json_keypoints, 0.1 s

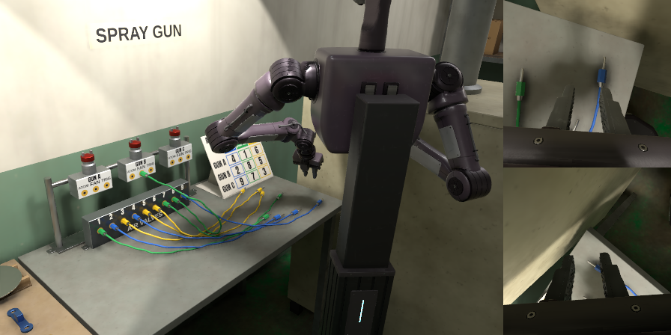R 355 -173 215, 45 6 -89, -89 12 -44, 28. L 426 47 153, 42 -26 -87, -53 -85 0, 28. Base. Camera -1105 417 846, 91 -8 -40, -7 -100 3
{"right": {"points": [300.8, -180.8, 321.7, 376.1, -176.2, 225.3, 333.0, -170.7, 204.0]}, "left": {"points": [375.2, 78.6, 256.9, 413.0, 26.9, 152.6, 438.6, 67.9, 152.7]}, "base": [0.0, 0.0, 0.000]}

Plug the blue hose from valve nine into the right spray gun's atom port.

{"right": {"points": [300.8, -181.2, 321.3, 376.2, -176.7, 224.9, 333.1, -171.1, 203.7]}, "left": {"points": [378.7, 51.9, 215.0, 413.6, -2.5, 111.0, 441.6, 36.9, 111.0]}}
